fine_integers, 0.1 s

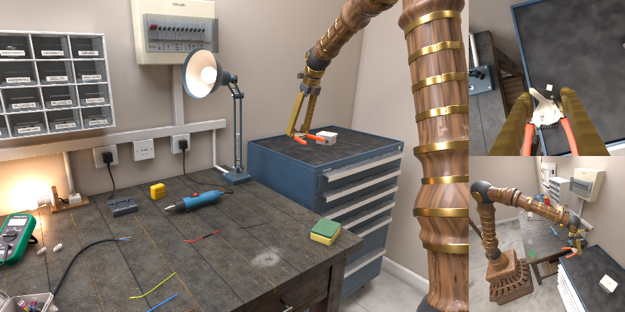R 826 -387 1079, 28 -3 -96, -11 -99 0, 53. Camera -90 569 1401, 78 -53 -32, -56 -83 0
82567,-38723,107943,30944,-1742,4421,5300

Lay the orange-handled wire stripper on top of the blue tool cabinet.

85421,-44137,106748,30760,-2396,4499,3034
